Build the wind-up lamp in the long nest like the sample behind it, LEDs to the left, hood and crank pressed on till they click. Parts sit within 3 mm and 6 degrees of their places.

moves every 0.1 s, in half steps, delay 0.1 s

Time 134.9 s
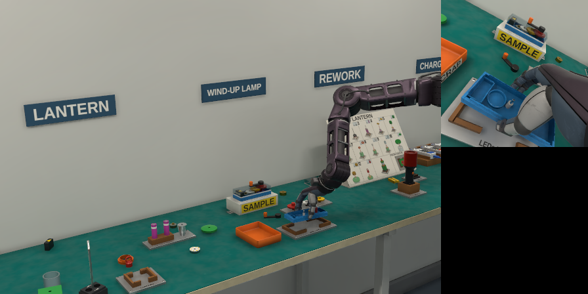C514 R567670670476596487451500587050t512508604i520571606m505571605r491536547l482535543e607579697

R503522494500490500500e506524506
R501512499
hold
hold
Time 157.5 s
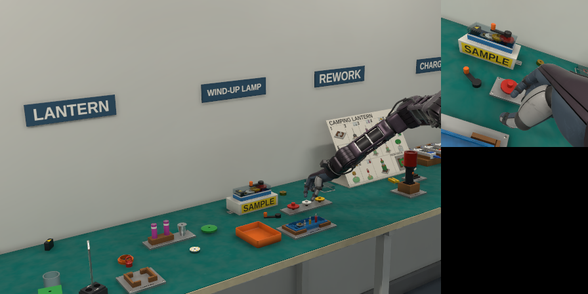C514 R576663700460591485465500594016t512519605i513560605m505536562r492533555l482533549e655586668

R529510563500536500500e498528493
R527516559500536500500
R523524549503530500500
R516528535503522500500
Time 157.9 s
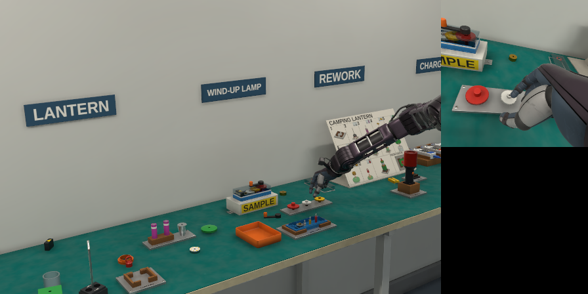C514 R582666713458591495490501599016t512519605i513560605m505536562r492533555l482533550e655592666

R509520517500512500500
hold
hold
R500498497
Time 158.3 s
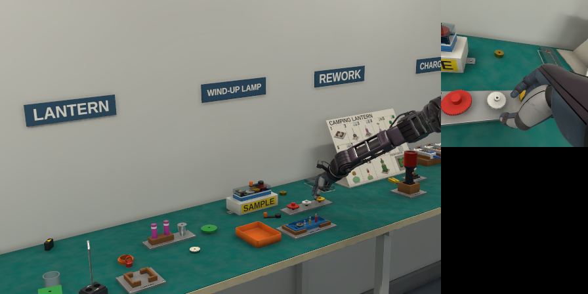C514 R583669717458591498497500600016t512519605i513560605m505536562r492533555l482533550e654595665

hold
R499500499t500493500i499506500
R493500502t500492500i499508500
R486502506i500507500
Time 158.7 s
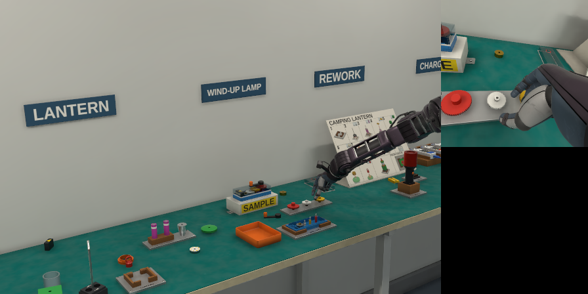C514 R583669717458591498497500600023t512515605i512564606m505536562r492533555l482533550e653596665

R482502508
R482504508
R483504506
R485506507501500499500
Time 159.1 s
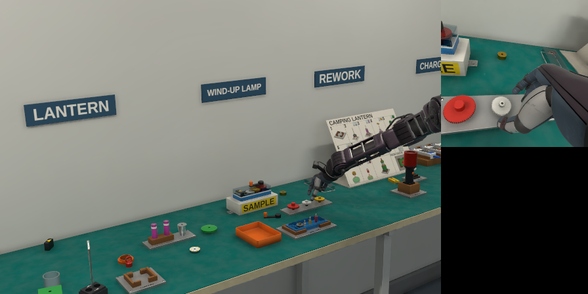C514 R579670719458591498497500600028t512511605i513568606m505536562r492533555l482533550e649599664

R486510506
R489514503
R493518502
R497516500
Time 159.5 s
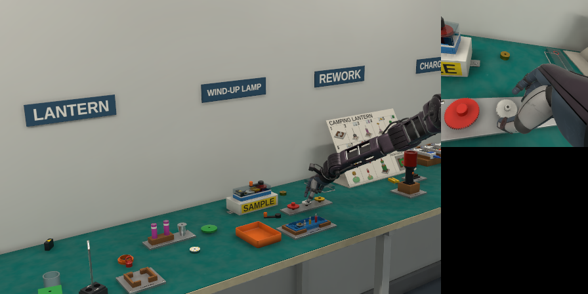C514 R577673721458591499497500600028t512511605i513568606m505536562r492533555l482533550e644602662

R500518497
R500516497
R500510497
hold
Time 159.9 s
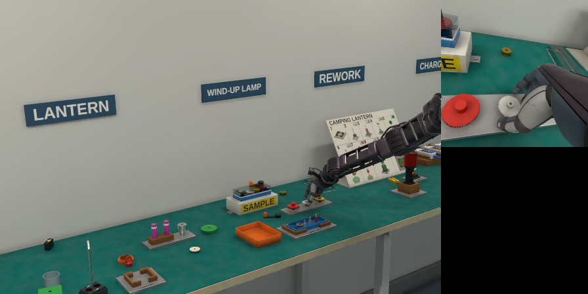C514 R577676721458591499497500600028t512511605i513568606m505536562r492533555l482533550e643605660

hold
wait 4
R501496496
hold
hold
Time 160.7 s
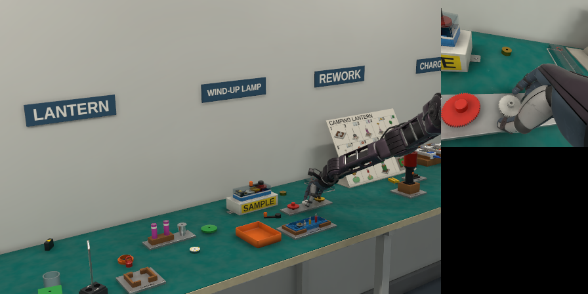C514 R577677721458591499497500600028t512511605i513568606m505536562r492533555l482533550e642605660

Rt500502500i500499500
Rt500512500i500488500
hold
Rt500503499i500497499
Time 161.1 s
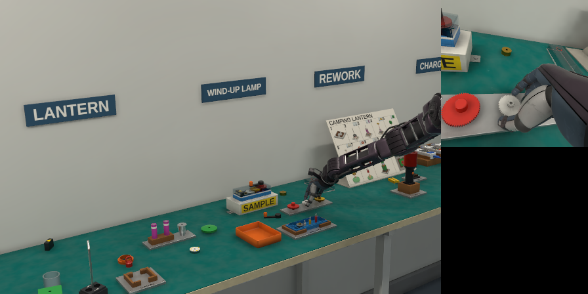C514 R577676721458591499497500600020t512517605i513562606m505536562r492533555l482533550e643605660

Rt501507498i501494498m500500499r500500499l500500499
Rt501513497i501488497m500500497r500500498l500500498
Rt501516497i501486497l501500498
R503488497m500500497r500500497l501500498
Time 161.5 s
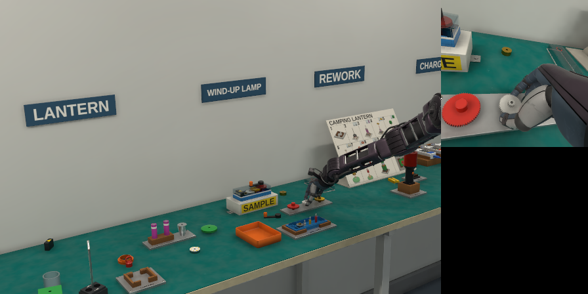C514 R577676721458591499497500600016t513519604i513560605m505537561r492533554l482533548e643605660

R501470496t501516496i502486496m500500497l501501498
R498454479500502500500t501515496r500500498l500500498
R492448451500506500500m500500497r500500498l500500498
R487454421500510500500
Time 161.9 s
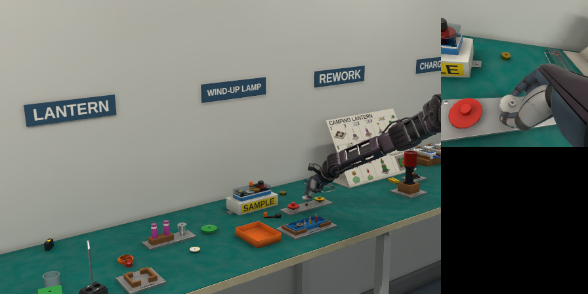C514 R576670718458591499498500600015t513520604i513559605m505537557r492533551l483533546e646601662

R482468403501512501500m500500497r500500498l500500498
R479482394500512500500
R477492393500512500500
R477498393500512500500m500501498r500501499l500501499
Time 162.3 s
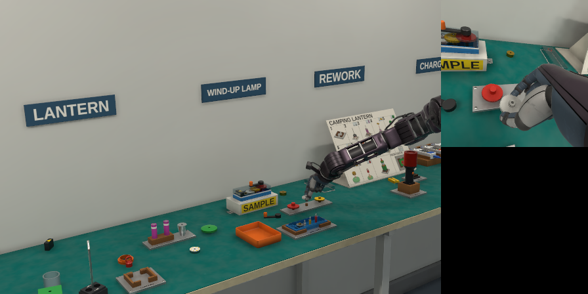C514 R573665700458591503506499600015t513520604i513559605m505537554r492533549l482533544e651597664

R477504390499512501500e476522491
R477512393497510500500e455500498
R479518403499510499500r499501499l500501499e442490500
R485526425500508500500e446496496
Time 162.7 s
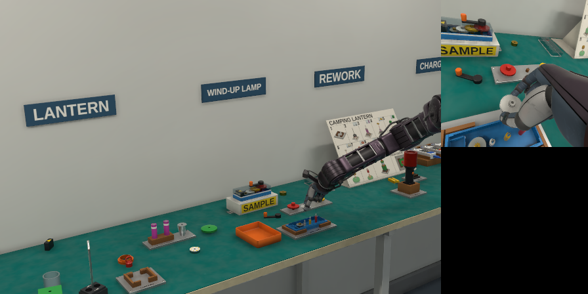C514 R569666678458591506514500599016t513520604i513559605m505538553r492534548l482534543e647601663

R492532454500506500500e457498495
R498528479e473498496
R500514492r500501499
hold
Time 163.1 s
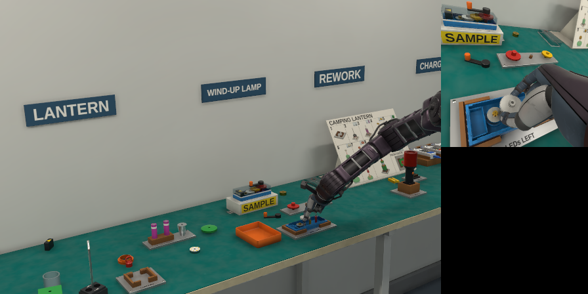C514 R567672670458591508518500598016t513520604i513559605m505538553r491535548l482535543e637601661

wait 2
R499500499
R499502499
R499504499
R499504499
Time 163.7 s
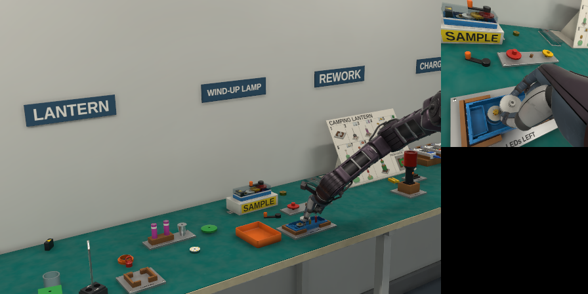C514 R567672670459591508518500598016t513520604i513559605m505538553r491536547l482535543e637601661

R500504497e496496502
R500504497e493496502
hold
R500502500
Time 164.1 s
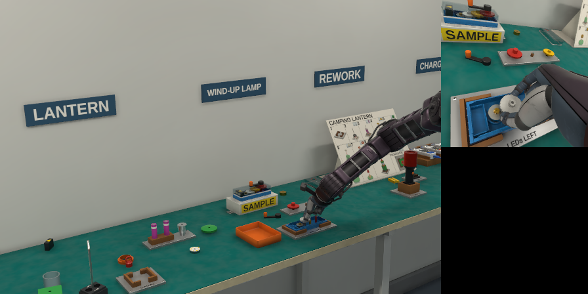C514 R567673670459591508518500598016t513520604i513560605m505538553r491536547l482535543e636601661

R501504499
R501504499
R500504497
R500506497e493498499
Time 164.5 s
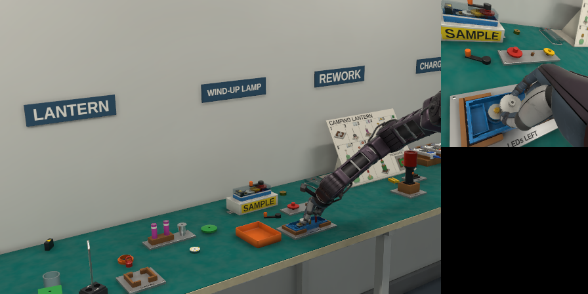C514 R567674670459591508518500598016t513520604i513560605m505538553r491536547l482535543e636601661

R500506497e492496500
R501506499e494496500
R501504499
R501502499
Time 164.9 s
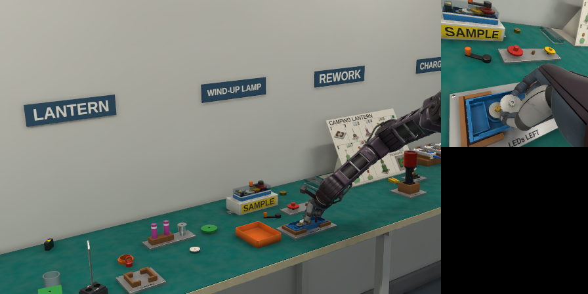C514 R567675670459591508518500598016t513520604i513560605m505538553r491536547l482535543e635601661

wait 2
Rt500510498i501490498
Rt500503500i500497500
Rt500499500i500501500
Rt500497500i500503500
hold
Rt500498500
hold
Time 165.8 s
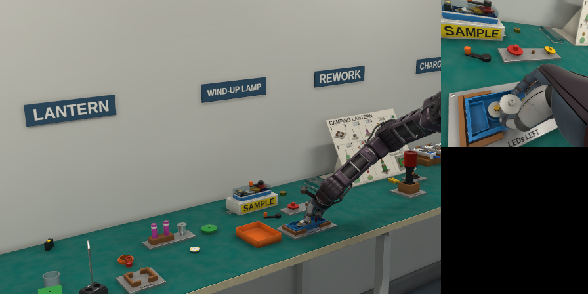C514 R567676670459591508518500598020t513517604i513562605m505538553r491536547l482535543e635601661

Ri500502500
R499496499t500498500
R499482499
R503466503i500502500
R513450521t500498500i500499500m500500502r500500501l500500501
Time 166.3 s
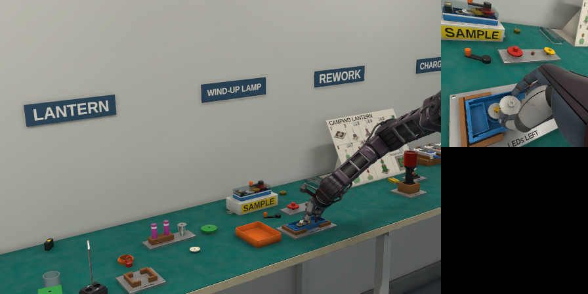C514 R567674670459591508518500598022t513516604i513564605m505538553r491536547l482535543e635600661

R525446540i500499500m500500505r500499503l500499503
R536452564500502500500l500498505
R545466578i500501500m500500505r500499505l500499503
R550478589500504500500m500500504
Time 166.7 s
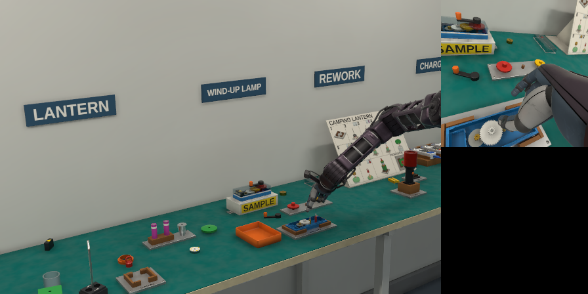C514 R572664680459591508519500598023t513515604i513563605m505537557r492535550l482533546e639589666

R552486591m500499504l501500501
R550492589m500499503r500500502
R550498589500502500500l500500501
R552502591500504500500r500500502l500500501
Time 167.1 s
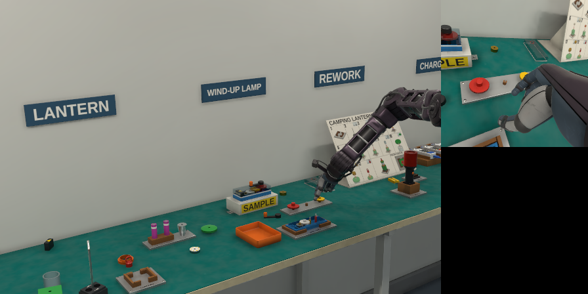C514 R582662698459591508520500598023t513515604i513564605m505536562r492534553l482533547e643577669

R550506589l500500501
R550512586501502499500l500500501
R545520578501502499500l500500501
R536528558l500500501
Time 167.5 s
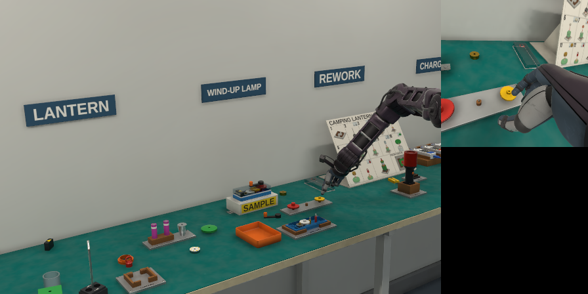C514 R593665719459591509522500598023t513515604i513564605m505536562r492534555l482533549e645575670

R524532536
R513522515l501500501
hold
hold
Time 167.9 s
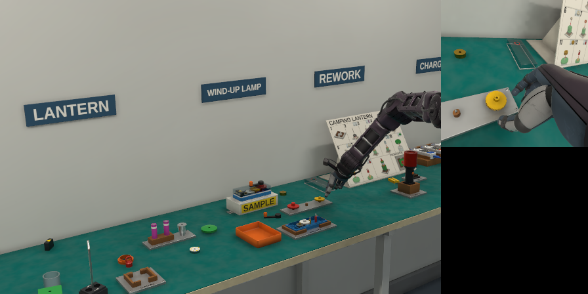C514 R596669724459591509522500598023t513515604i513564605m505536562r492534555l482533550e645580669

R499500499500502500500t500498500i500502500
R490502507t500495500i500505500
R482504513t500495500
R476508516
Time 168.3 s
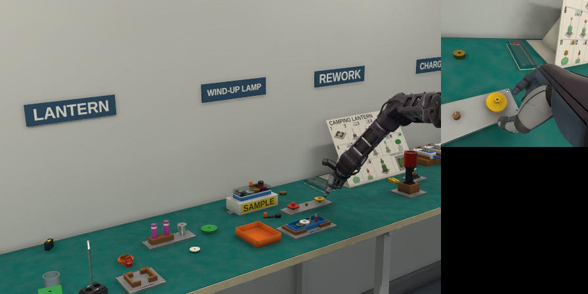C514 R595670725459591509523500597027t513512604i513567605m505536562r492534555l482533550e644581669

R478510518
R483516515
R489522509
R493526502
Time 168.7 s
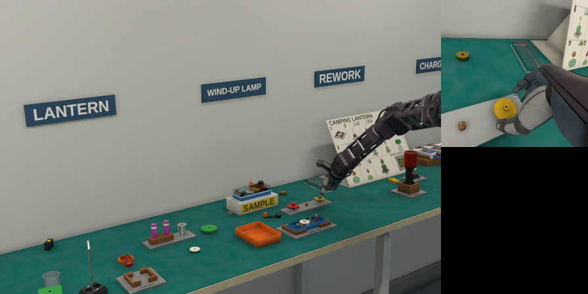C514 R591672729459591509523500597030t513510604i513569605m505536562r492534555l482533550e642588667

R499524499
R500516497
hold
hold
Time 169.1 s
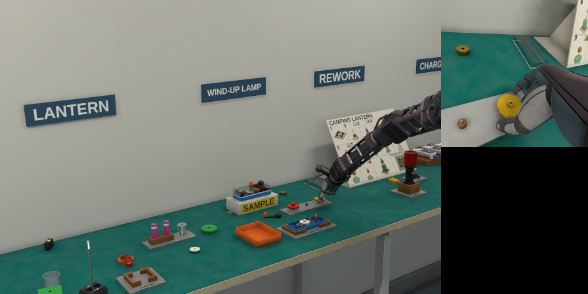C514 R590677729459591509523500597030t513510604i513569605m505536562r492534555l482533550e640594665

R501496496
hold
hold
hold
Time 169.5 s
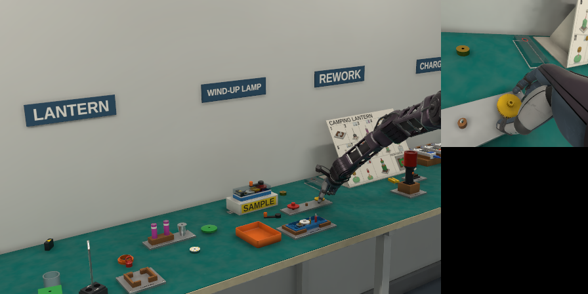C514 R590677729459591510523500597030t513510604i513569605m505536562r492534555l482533550e640594665

Rt500512500i500488500
Rt500505500i500495500
Rt500505500
Ri500499500
Rt500506499i500493499
Rt501512498i501487498m500500497r500500497l500500498
Rt501515497i501485497
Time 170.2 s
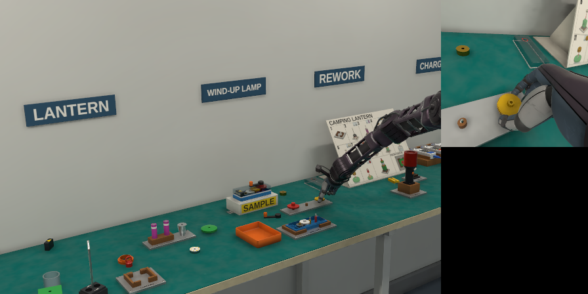C514 R591677729459591510523500597020t512516604i513562605m505536562r492534555l482533550e640594665

hold
Rt501516497i502486497m500500497r500500498l501500498
Rr500500498e506512497
Rm500500497r500500498l501500498e513518495
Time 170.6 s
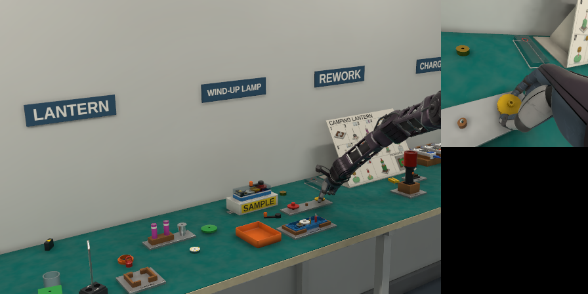C514 R590677729459591510523500597018t512517604i513561605m505536558r492534552l482533547e640595665

Rm500500497r500500498l500500498e514522494
Re514522494
R500500497i501485497m500500498r500500498l500500498e514524491
Re512528490
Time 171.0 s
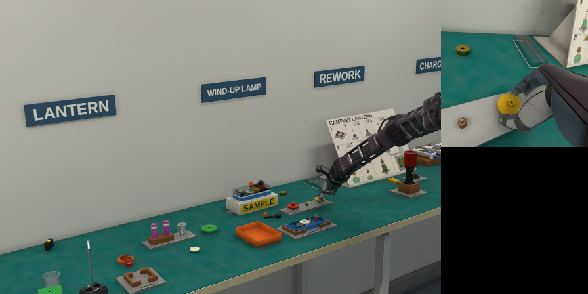C514 R590677729459591509523500597018t512518604i513561605m505536555r492534550l482533545e643597664

Re512528487
Ri502485496m500501499r500501499l500501499e511532486
Re509534484
Re507534481
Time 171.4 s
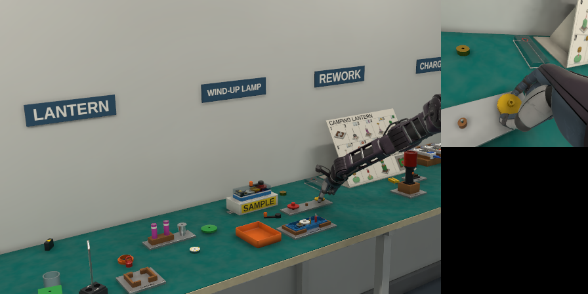C514 R590677729459591509523500597018t512518604i512561605m505537554r492534548l482533544e646603662

Re505534480
R500498497r500501499l500501499e501536479
Re498536476
Re494536475
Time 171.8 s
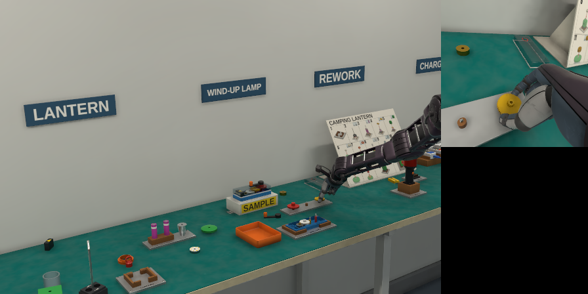C514 R591677729459591509523500597019t512517605i513561605m505537553r492535548l482535543e647611657

R500496497e492532476
R498480496e507510493
R497462492500496500500e526486511
R491446475501486501500e549474519
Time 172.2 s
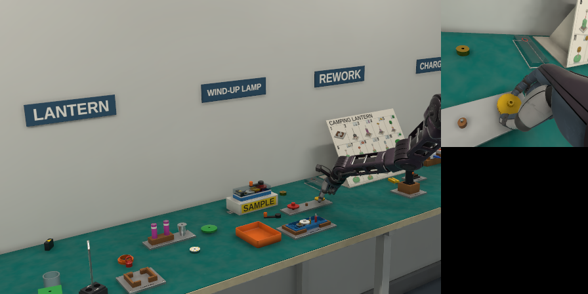C514 R591676729459591509523500597019t512518605i513561605m505537553r492536547l482535542e648615654

R485442452500474500500e560474515
R475452427500466500500e561478508
R471466412500464500500e552486503
R466480405500462500500e541492497
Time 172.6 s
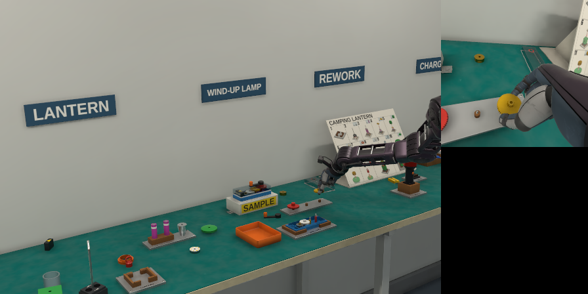C514 R588665721458591504508500600019t512517605i513561605m505537553r492536547l482535542e659610657

R463490402499462501500
R463498402499462501500
R465502400499462499500e515504493
R465504400499462499500e510508493
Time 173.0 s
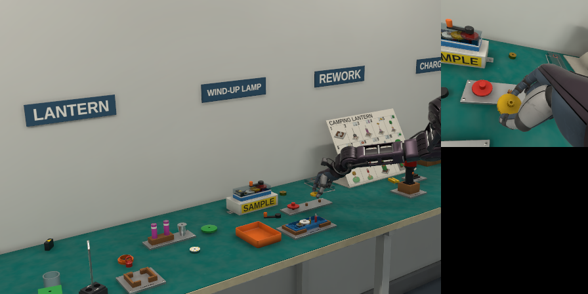C514 R581663702458591493483499599019t512517605i513561605m505537553r492536547l482535542e666609657

R465508403499462501500e504506496
R468516409499462501500e499504499
R471522417500466500500
R477532440500476500500
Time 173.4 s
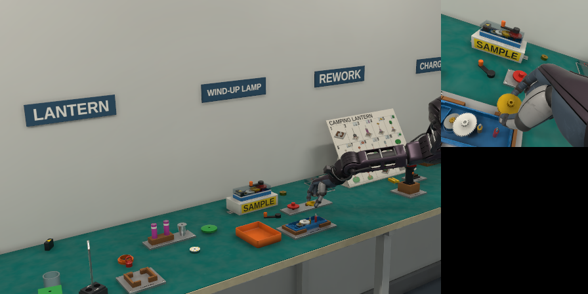C514 R575664682462591483458500591019t512517605i513561605m505537553r492536547l482535542e667611655

R488534466500488500500
R494524486
R500510494499498499500
R500500497
